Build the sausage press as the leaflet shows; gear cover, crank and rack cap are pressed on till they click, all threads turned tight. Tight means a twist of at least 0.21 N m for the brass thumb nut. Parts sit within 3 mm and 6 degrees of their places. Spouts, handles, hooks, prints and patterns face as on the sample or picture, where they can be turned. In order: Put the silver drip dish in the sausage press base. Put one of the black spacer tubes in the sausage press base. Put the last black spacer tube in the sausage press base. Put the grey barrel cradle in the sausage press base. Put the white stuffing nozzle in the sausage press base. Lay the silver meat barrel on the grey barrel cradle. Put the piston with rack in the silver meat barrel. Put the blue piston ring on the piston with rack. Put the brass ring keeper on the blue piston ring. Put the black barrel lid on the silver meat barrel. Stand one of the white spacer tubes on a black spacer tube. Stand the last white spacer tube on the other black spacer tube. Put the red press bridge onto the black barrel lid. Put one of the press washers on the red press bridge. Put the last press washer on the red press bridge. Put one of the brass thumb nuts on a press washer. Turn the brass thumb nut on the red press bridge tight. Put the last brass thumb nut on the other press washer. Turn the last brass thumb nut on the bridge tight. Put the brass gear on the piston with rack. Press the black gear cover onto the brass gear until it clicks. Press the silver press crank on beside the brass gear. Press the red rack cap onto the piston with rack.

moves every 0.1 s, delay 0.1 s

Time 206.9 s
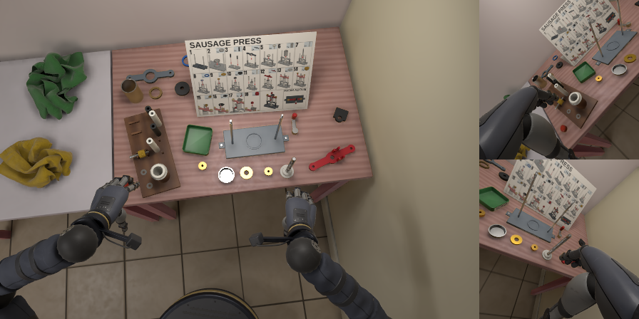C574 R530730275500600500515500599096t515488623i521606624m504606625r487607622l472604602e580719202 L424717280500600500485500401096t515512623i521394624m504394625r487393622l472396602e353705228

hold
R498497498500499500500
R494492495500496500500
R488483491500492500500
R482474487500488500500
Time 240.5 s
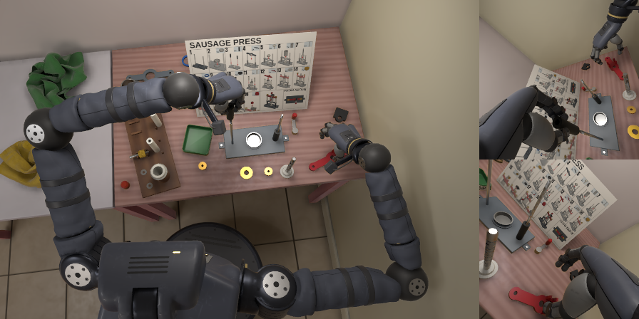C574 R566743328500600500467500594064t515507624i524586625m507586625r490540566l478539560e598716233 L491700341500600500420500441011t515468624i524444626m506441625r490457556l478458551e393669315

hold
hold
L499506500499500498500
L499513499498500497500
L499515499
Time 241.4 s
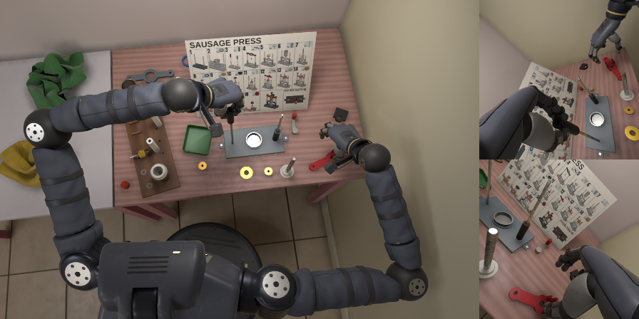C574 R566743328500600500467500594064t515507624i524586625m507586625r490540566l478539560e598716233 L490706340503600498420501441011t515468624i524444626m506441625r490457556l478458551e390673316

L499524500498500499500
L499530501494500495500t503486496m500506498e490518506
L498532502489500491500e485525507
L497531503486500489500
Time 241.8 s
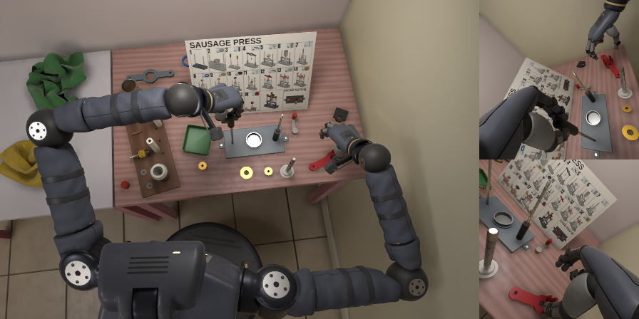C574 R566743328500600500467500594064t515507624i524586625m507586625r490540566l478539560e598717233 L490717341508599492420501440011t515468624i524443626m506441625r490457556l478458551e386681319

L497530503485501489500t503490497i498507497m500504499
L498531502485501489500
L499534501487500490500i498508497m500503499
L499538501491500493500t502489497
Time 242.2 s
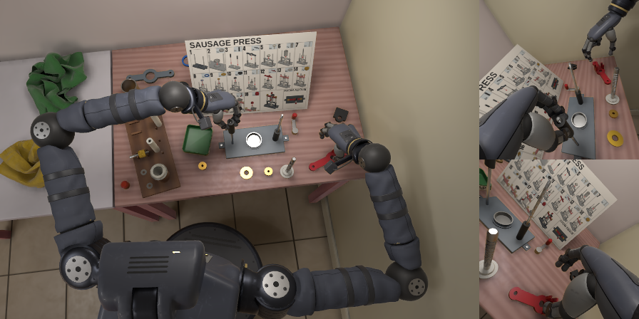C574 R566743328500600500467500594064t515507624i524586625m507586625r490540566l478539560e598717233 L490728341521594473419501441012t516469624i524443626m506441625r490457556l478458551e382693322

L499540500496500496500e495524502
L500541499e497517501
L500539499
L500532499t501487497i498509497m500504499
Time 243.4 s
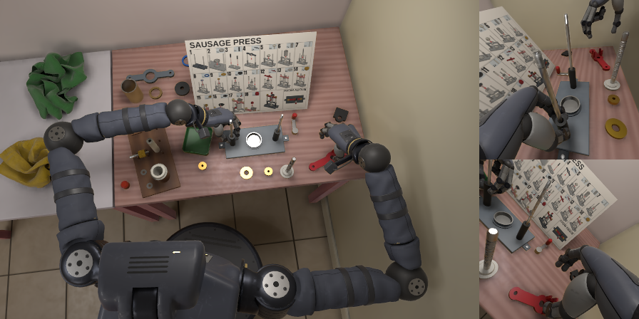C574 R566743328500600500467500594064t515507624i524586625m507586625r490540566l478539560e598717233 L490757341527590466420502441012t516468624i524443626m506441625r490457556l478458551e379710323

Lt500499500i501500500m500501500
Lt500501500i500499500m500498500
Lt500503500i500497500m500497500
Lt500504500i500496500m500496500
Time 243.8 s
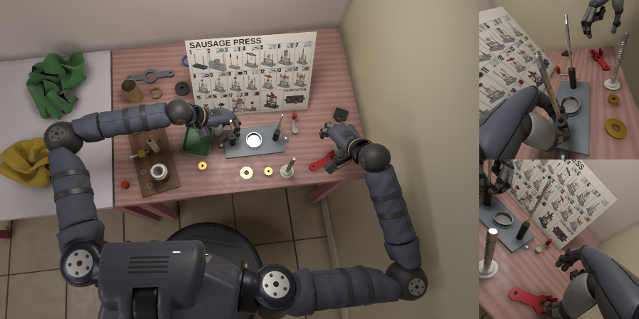C574 R566743328500600500467500594064t515507624i524586625m507586625r490540566l478539560e598717233 L490757341527590466420502441015t515470625i525442626m506439625r490457556l478458551e379710323

L500500500t500507500i500488499m500492500r500501502l500501501
Lt500514500i499482499m500485500r500503503l501503503
Lt500520500i499477499m500479500r500501505l500501504
Lt500524500i499476500m500476500r500501504l500501503
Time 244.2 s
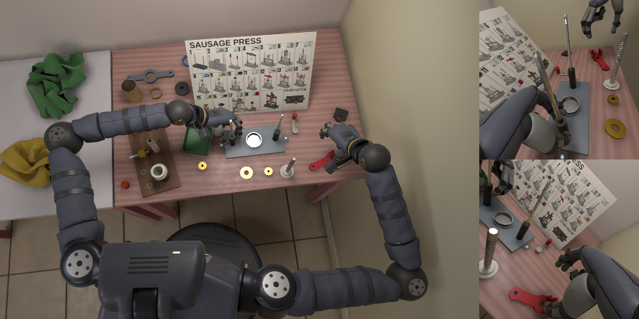C574 R566743328500600500467500594064t515507624i524586625m507586625r490540566l478539560e598717233 L490757341527590466420502441032t515477625i525431625m506431625r490458558l478459552e379710323

Lt500516500l501501505
Lr500500502
Lr500500502l501500504
Lr500500502l500500502
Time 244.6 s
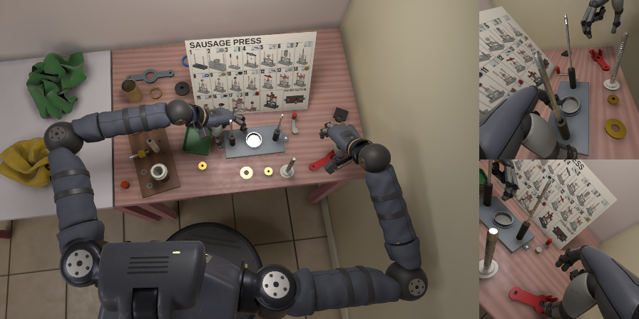C574 R566743328500600500467500594064t515507624i524586625m507586625r490540566l478539560e598717233 L490757341527590466420502441078t515500625i524407626m506408625r490459562l479461557e379710323

Lr500500502
Lr500500502
Lr500500502
L499496501
L497490504
L493483508500499501500
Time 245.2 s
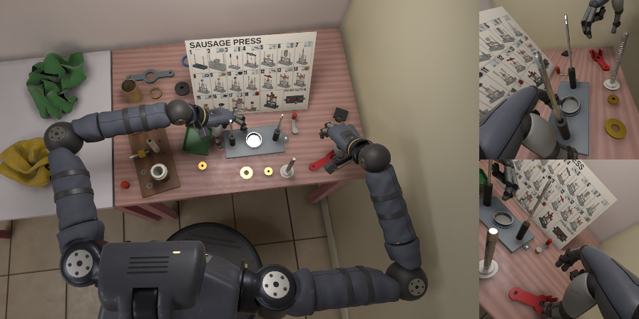C574 R566743328500600500467500594064t515507624i524586625m507586625r490540566l478539560e598717233 L490757341527590466420502441079t515500625i524407626m506407625r490459566l478461559e379710323

L487478511501496503500
L479475515504491506500
L472474519506486509500e486468491
L467476523506483510500e486466489
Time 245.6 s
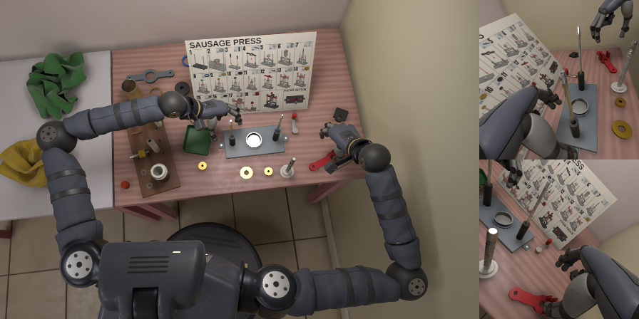C574 R566743328500600500467500594064t515507624i524586625m507586625r490540566l478539560e598717233 L483747347525593472425500433079t515500625i524407626m506407625r490459566l478461559e374700321

L463478525506483510500
L461482527506485510500
L459486528506486509500
L459489528505488508500
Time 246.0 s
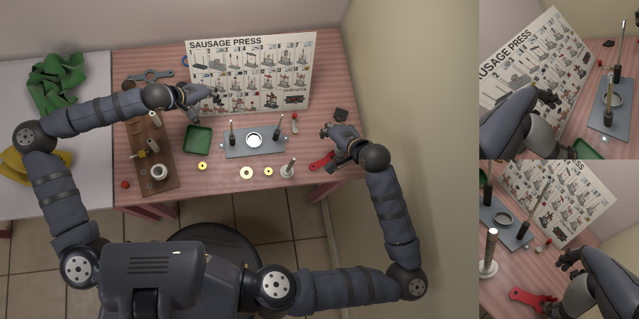C574 R566743328500600500467500594064t515507624i524586625m507586625r490540566l478539560e598717233 L469739357517597484442497419079t515500625i524407626m506407625r490459566l478461559e370693317

L459490529504489507500e487491490
L459493530504490506500e489492491
L459497530504491506500
L459504530503492506500
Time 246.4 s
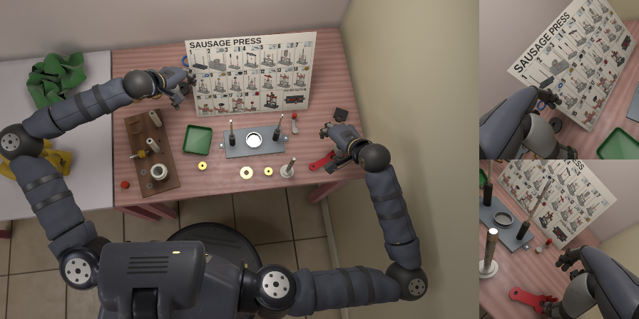C574 R566743328500600500467500594064t515507624i524586625m507586625r490540566l478539560e598717233 L451735370510599493457498410079t515500625i524407626m506407625r490459566l478461559e364689313

L461511531503493505500
L464518532503494504500
L467525531502495503500
L470531529501496502500e499513503
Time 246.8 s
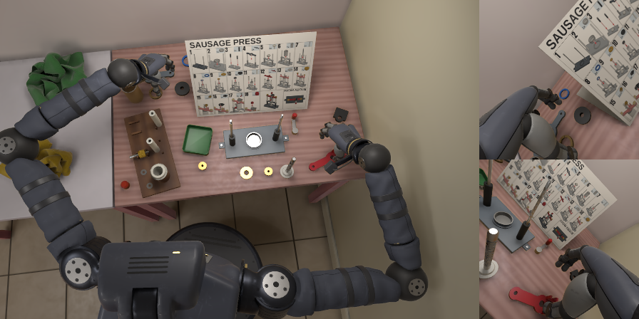C574 R566743328500600500467500594064t515507624i524586625m507586625r490540566l478539560e598717233 L433740386503600498467499405079t515500625i524407626m506407625r490459566l478461559e361694312

L473535528e501514504
L476537527501499501500
L478537526
L480534523501499501500
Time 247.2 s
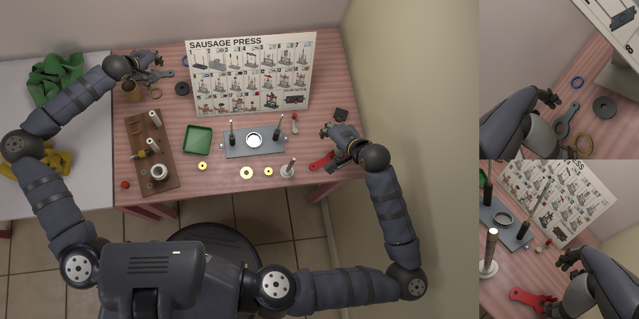C574 R566743328500600500467500594064t515507624i524586625m507586625r490540566l478539560e598717233 L423753397501600499470499405079t515500625i524407626m506407625r490459566l478461559e361699314

L483528520
L487521515
L491514510
L495508505
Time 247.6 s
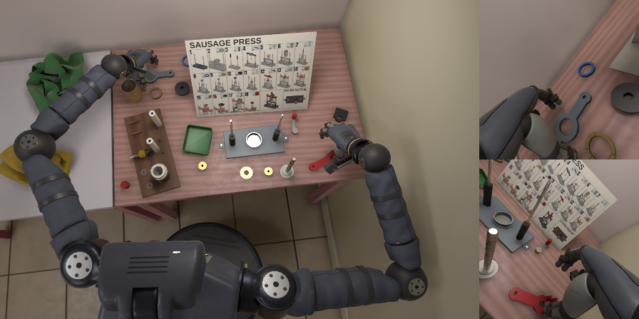C574 R566743328500600500467500594064t515507624i524586625m507586625r490540566l478539560e598717233 L415766405500600499471499404079t515500625i524407626m506407625r490459566l478461559e364706316

hold
hold
hold
hold
L500505501t500498500i500504500m500504500
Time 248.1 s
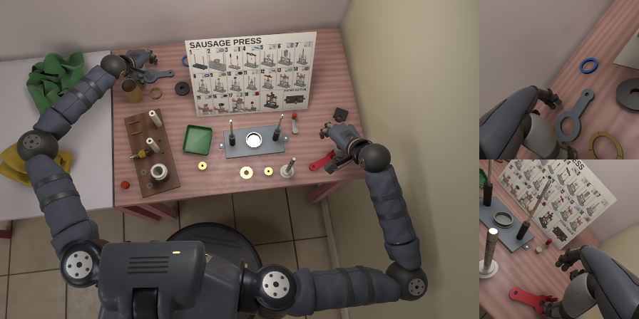C574 R566743328500600500467500594064t515507624i524586625m507586625r490540566l478539560e598717233 L414768407500600500471500404079t515500625i524407626m506407625r490459566l478461559e364708317

L500511501t500497500m500505500
L501513500i500504500m500505500
L500510500t500497500i500504500m500505500
L500505500t500497500i500505500m500505500
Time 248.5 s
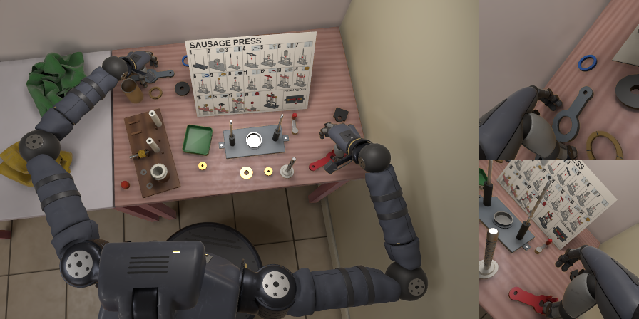C574 R566743328500600500467500594064t515507624i524586625m507586625r490540566l478539560e598717233 L414772407500600500471500404072t515498625i524411625m506411625r490459566l478461559e365709317

Lm500505500
Lt500497500i500505500m500505500
Lt500497500i500505500m500505500
L499502499i500505500m500505500
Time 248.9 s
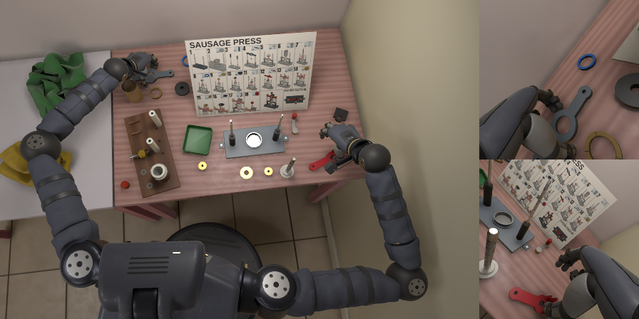C574 R566743328500600500467500594064t515507624i524586625m507586625r490540566l478539560e598717233 L414772407500600500471500404064t515495625i524416625m506416625r490459566l478461559e365710317

Lt500497500i500505500m500505500
Lt500497500i500505500m500505500
Lt500496500i500505500m500505500
Li500505500m500499500
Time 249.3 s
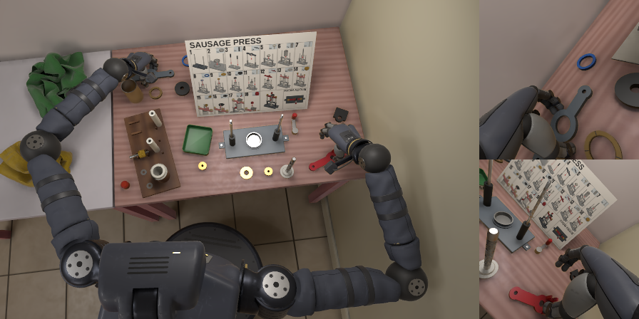C574 R566743328500600500467500594064t515507624i524586625m507586625r490540566l478539560e598717233 L414772407500600500471500404057t515493625i524420626m506421625r490459566l478461559e365710317

Lt500496500i500505500m500498500
Lt500496500i500506500
Lt500501500
Lt500491499i499506499m500505499r500500499l500500499
L500501499t501479497i499510498m500510498r500500497l501499498
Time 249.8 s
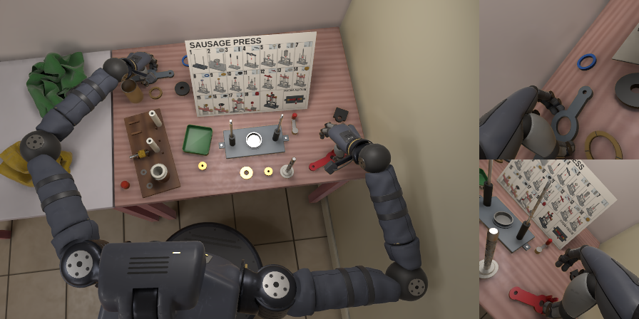C574 R566743328500600500467500594064t515507624i524586625m507586625r490540566l478539560e598717233 L414772407500600500471500404054t515490625i524424626m506421625r490459566l478461559e365710317

L500495499t502469495i498515497m499514497l501499497e500493499
L500487498t502472495i498516497r500500497
L502472497t502470494i498519496m500514496r500500497l501500498
L503462494l500500498
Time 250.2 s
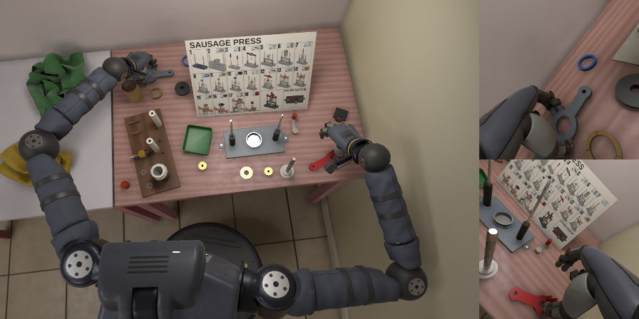C574 R566743328500600500467500594064t515507624i524586625m507586625r490540566l478539560e598717233 L414769406500600500471500404049t515487624i524424626m506424625r490459562l479460556e364706316

L504453492r500500497l500500498
L504449491500501500500i498518496l500500498e495476493
L504447491r500499497l500499498
L506447490
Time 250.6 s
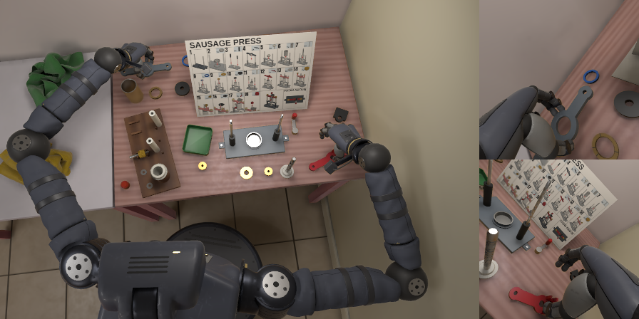C574 R566743328500600500467500594064t515507624i524586625m507586625r490540566l478539560e598717233 L416749403500600500470500405048t515488625i524425626m507425625r490459559l479460554e362697314

L511449487500501500500t503470493r500499498l500499498
L516451484
L523456481r499499498l500499498e506476496
L529462478
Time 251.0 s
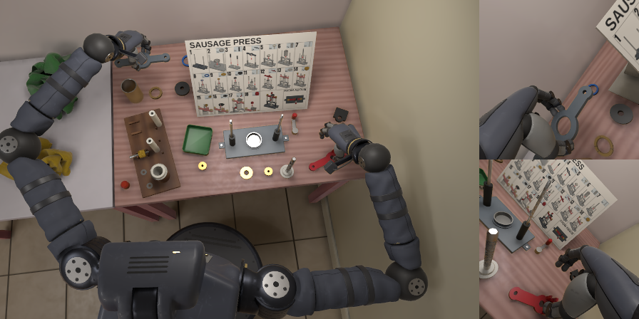C574 R566743328500600500467500594064t515507624i524586625m507586625r490540566l478539560e598717233 L420730398500600500469500405048t515488624i524425626m507425625r490458557l478459552e362691313

L535470475
L539477474
L542484473
L544489472e518484503
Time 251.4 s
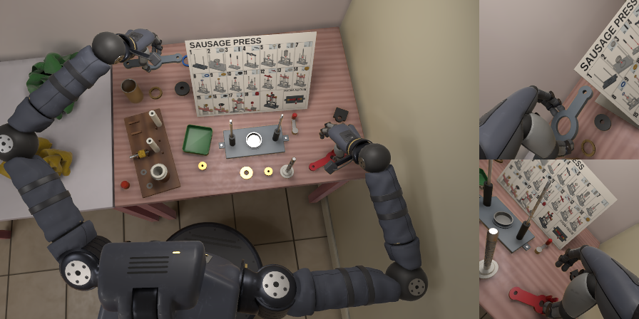C574 R566743328500600500467500594064t515507624i524586625m507586625r490540566l478539560e598717233 L434717388500600501469501405048t515488624i524425626m507425625r490458556l478458551e366683312

L545491472e520484503
L545492472e523485503
L545492472e525486503
L544492473e527486503
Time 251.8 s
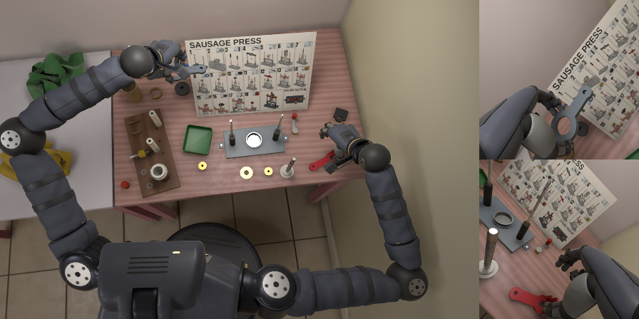C574 R566743328500600500467500594064t515507624i524586625m507586625r490540566l478539560e598717233 L453713376500600500469500405048t515488624i524425626m507425625r490458556l478458551e375676313

L544491473t504470494r500499500e529486503
L545492472e531487502
L545492471500501500500e533487500
L545492472e535487499
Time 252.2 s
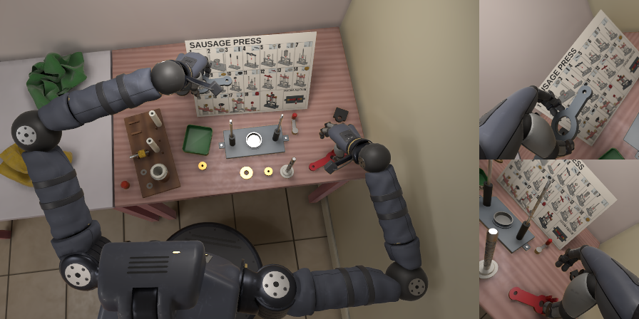C574 R566743328500600500467500594064t515507624i524586625m507586625r490540566l478539560e598717233 L472710364500600500469500405048t516488624i524425626m507425625r490457556l478458551e387670314

L543492473e536488498
L542494474e536490497
L540500477e536494497
L539506480e535497497
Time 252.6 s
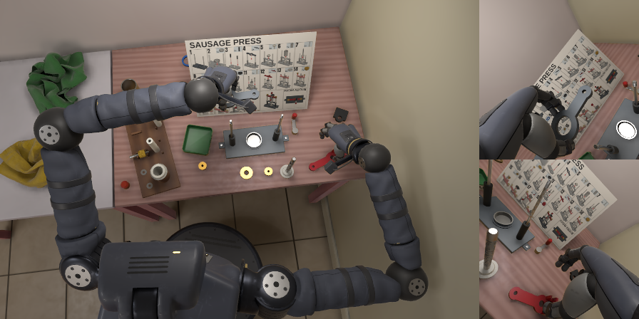C574 R566743328500600500467500594064t515507624i524586625m507586625r490540566l478539560e598717233 L492707350500600500469500405048t516488624i524425626m507425625r490457556l478458551e406665313

L535510484
L529512487
L520510491
L512507495500501499500
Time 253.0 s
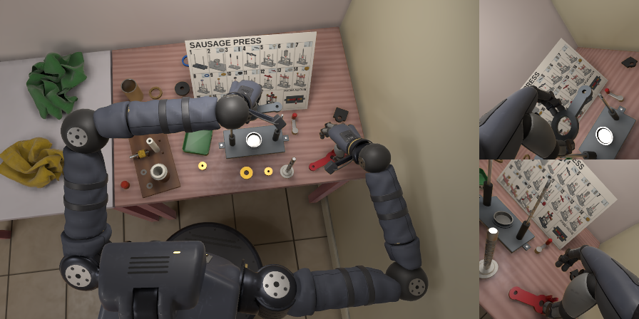C574 R566743328500600500467500594064t515507624i524586625m507586625r490540566l478539560e598717233 L505711344499600500469500405048t516488624i524425626m507425625r490457556l478458551e416665312

L505503498
hold
L500499500t501469494
hold
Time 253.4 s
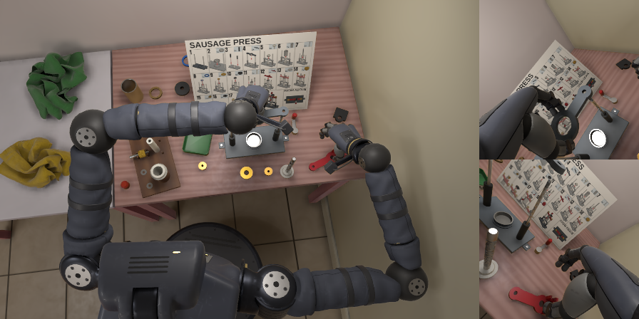C574 R566743328500600500467500594064t515507624i524586625m507586625r490540566l478539560e598717233 L508713343500600500468500405048t516488624i524425626m507425625r490457556l478458551e419666312

L500501500
L499506501500501500500
L499511501500503500500
L499512501
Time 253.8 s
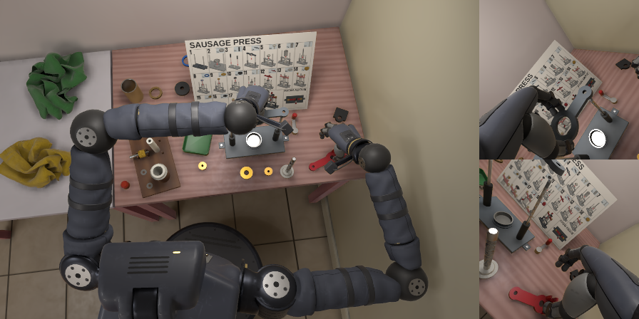C574 R566743328500600500467500594064t515507624i524586625m507586625r490540566l478539560e598717233 L509714343500600500467500406048t515488624i524425626m507425625r490457556l478458551e419667313

L500510501
L500508500
L500508500
L499512500e500501501
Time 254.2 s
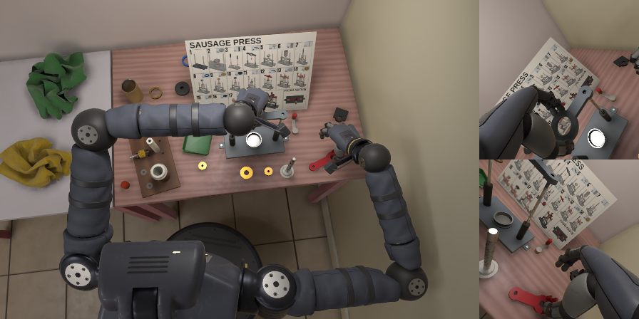C574 R566743328500600500467500594064t515507624i524586625m507586625r490540566l478539560e598717233 L509718343500600500465500406048t515488624i524425626m507425625r490457556l478458551e418669314

L500517500
L500521499
L500524500
L500525500
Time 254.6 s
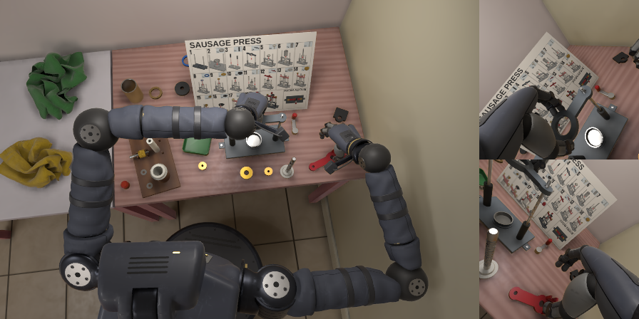C574 R566743328500600500467500594064t515507624i524586625m507586625r490540566l478539560e598716233 L509725343500600500465500406048t515488624i524425626m507425625r490457556l478458551e419671315

L500526499
L500525500
L500525500e502508503
L500525500e503508503
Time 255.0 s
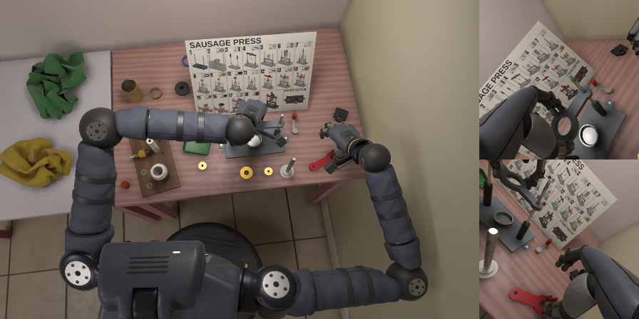C574 R566743328500600500467500594064t515507624i524586625m507586625r490540566l478539560e598716233 L509736344500600500466500406048t515488624i524425626m507425624r490457556l478458551e419676318

L500524500e502509504
L500522500e502509504
L499518500
L500513499
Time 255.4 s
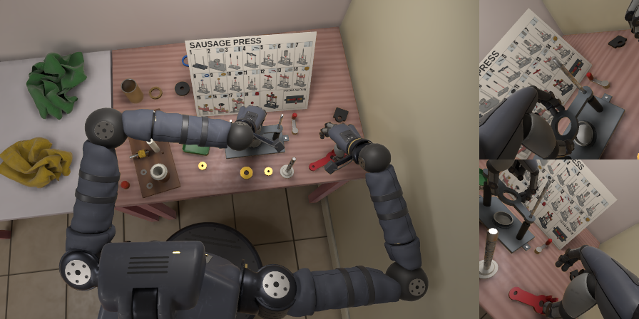C574 R566743328500600500467500594064t515507624i524586625m507586625r490540566l478539560e598716233 L509748344500600500465500406048t515488624i524425626m507425624r490457556l478458551e421680319

L500508499
L500504500
hold
hold
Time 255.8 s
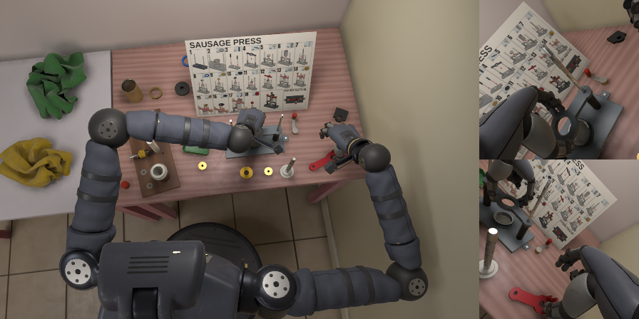C574 R566743328500600500467500594064t515507624i524586625m507586625r490540566l478539560e598716233 L509751344500600500465500406048t515488624i524425626m507425624r490457556l478458551e421681320

R496496495t500498500i500503500m500503500 Lt502476497i499513498m499510498
R492491488 Lt500492499i500504499m500503499
R486483479t500498500m500502500 Lt500501500i500499500m500499500
R481477472 Lt500502500i500498500m501498500
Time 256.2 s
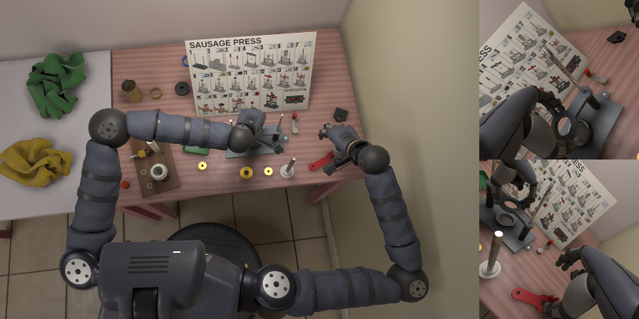C574 R564742326500600500467500594067t515506624i524588625m507588625r490540566l478539560e598716232 L509751344500600500465500406049t515489625i524425626m506425625r490457556l478458551e421681320

R476473467 Lt500503500i500497500m500497500
R474473465 L499499500t500503500i500496500m500496500
R470475467 L496493501t500509500i500487500m500488501r500502504l500501504
R464478470 L493486503t500509500i500485500m500485501r500501503l500501503
